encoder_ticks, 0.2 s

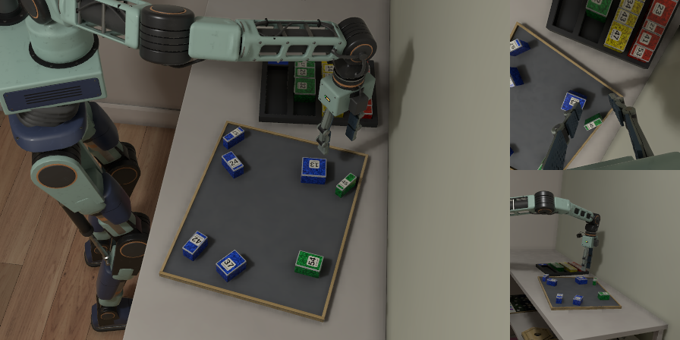R joints -118 -73 -112 70 -65 76 -107, 565 -311 94, 0 1 -100, 95 32 0, 62. Torso joints 425. Base. Camera 113 -1249 1288, 17 59 -79, 97 -25 2
704,1220,770,2843,1311,2917,828,62,425,0,0,2048

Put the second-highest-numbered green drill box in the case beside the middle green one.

700,1192,764,2745,1301,2937,650,62,425,0,0,2048
